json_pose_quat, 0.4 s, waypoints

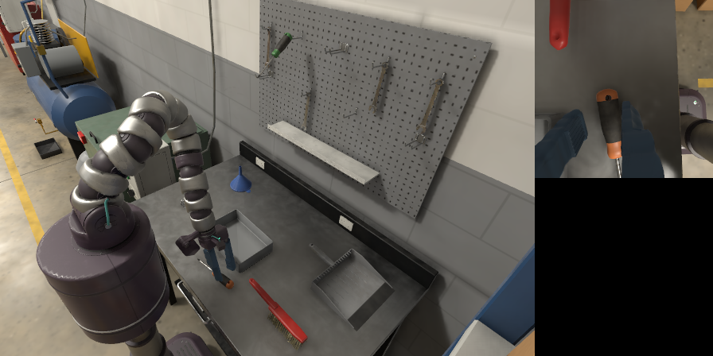R 304 -125 62, -3 -34 -94, -99 -14 8, 48. Camera -38 -758 1083, 52 59 -62, 76 -65 2
{"arm": {"position": [0.304, -0.125, 0.062], "rotation": [0.140, 0.748, -0.641, 0.100], "gripper": 0.048}}

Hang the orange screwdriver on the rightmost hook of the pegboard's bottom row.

{"arm": {"position": [0.302, -0.121, 0.028], "rotation": [0.123, 0.737, -0.650, 0.139]}}
